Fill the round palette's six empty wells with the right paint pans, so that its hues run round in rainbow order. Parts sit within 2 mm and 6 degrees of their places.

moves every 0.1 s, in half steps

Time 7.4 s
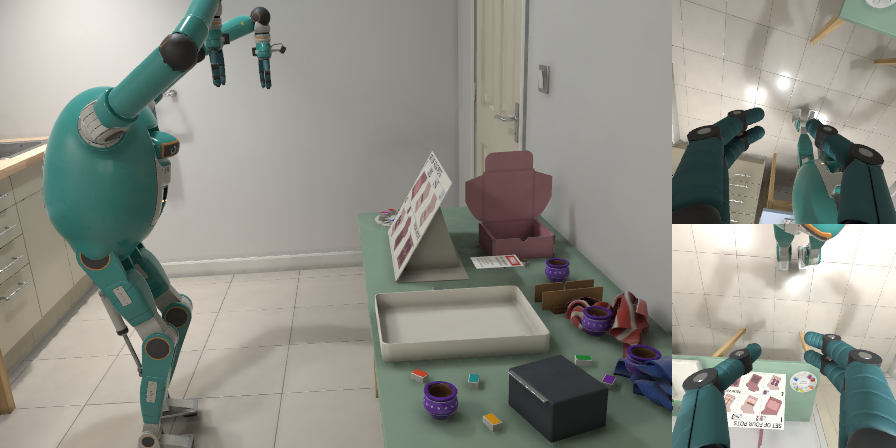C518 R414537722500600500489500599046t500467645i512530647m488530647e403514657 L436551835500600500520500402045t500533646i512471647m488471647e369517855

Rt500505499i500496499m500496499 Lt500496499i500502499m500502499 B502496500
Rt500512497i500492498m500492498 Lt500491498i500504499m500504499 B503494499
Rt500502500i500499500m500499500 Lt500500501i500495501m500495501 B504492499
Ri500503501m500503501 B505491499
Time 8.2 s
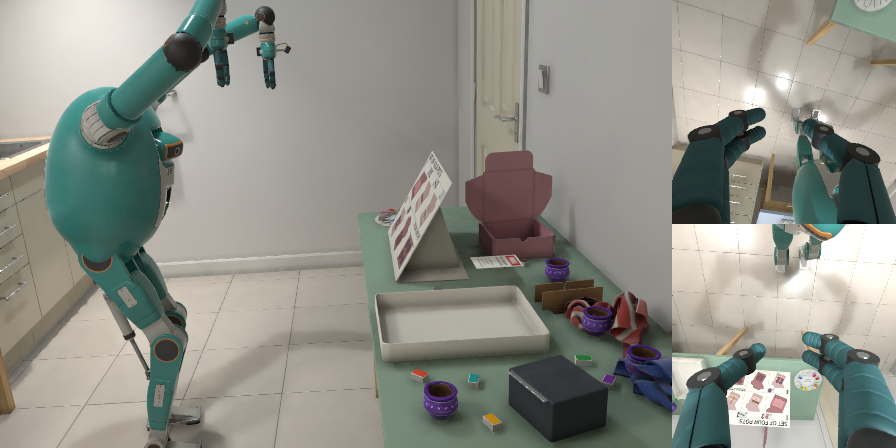C518 R419537714500600500489500599040t500471645i512528647m488528647e408514650 L442551827500600500519500402040t500529646i512472647m488472647e375517848

B510482498
B510480498
B511479498
B513477498
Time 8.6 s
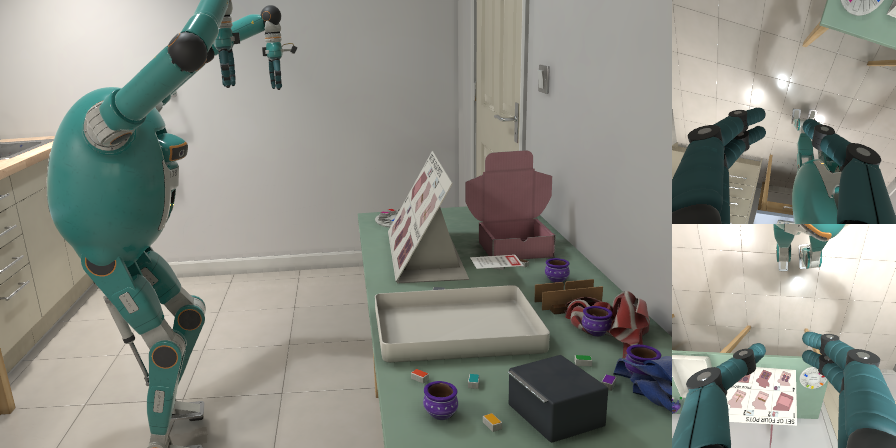C518 R424537705500600500490500599040t500471645i512528647m488528647e413514641 L448551818500600500519500402041t500530646i512472647m488472647e381517839

B514475498
B514474497
B515473497
B516471497
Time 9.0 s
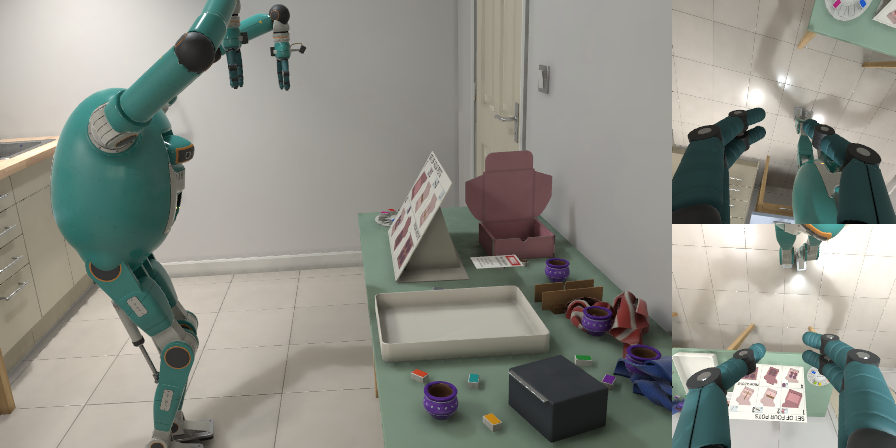C518 R432537694500600500491500600040t500471645i512528647m488528647e420514630 L457551806500600500518500402041t500530646i512472647m488472647e390518828

B516470497
B517469497
B518468497
B518466497
